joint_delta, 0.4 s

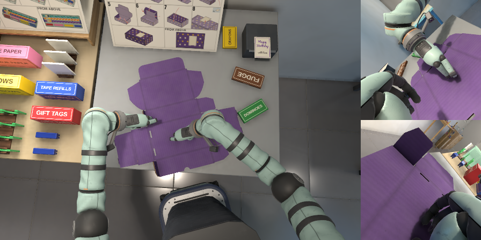R joints 35 13 -33 70 79 -77 -32, 459 -17 777, 0 1 -100, 13 99 1, 13, tips 13 21 88, 15 56 88, 5 36 61. L joints 44 17 -15 60 101 -97 -46, 529 99 858, 1 -17 -99, -1 99 -17, 19, tips 14 -17 91, 14 -61 92, 5 -37 63. Torso joints 304. Base. Camera 350 17 1745, 18 -4 -98, -24 -97 0

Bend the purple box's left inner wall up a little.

R499494500477498510480504t500498502i499504503m500500500 L409574526581565451488499t500499499i500500500m500500500 B500500500
